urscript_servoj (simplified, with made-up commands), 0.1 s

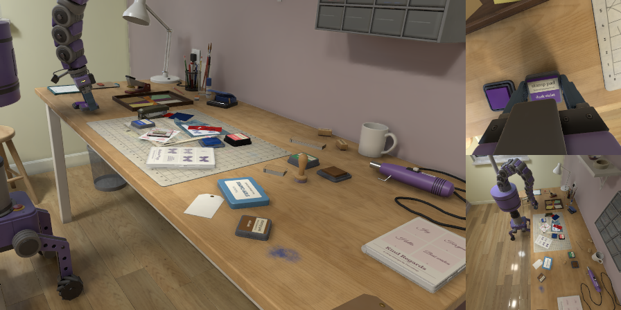R joints 11 22 17 35 7 -14 -40, 404 -77 33, 26 -4 -96, -17 -99 0, 67. Torso joints 184. Base. Camera -98 -1576 434, 59 72 -37, 78 -62 5
servoj([0.1838, 0.3809, 0.3003, 0.6057, 0.1262, -0.2408, -0.7059])
rq_move(73)
set_torso([0.184])
set_base([0.000, 0.000, 0.0000])

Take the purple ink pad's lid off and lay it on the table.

servoj([0.1679, 0.3968, 0.3199, 0.5968, 0.0983, -0.2443, -0.7111])
rq_move(84)
set_base([0.000, 0.000, -0.0004])
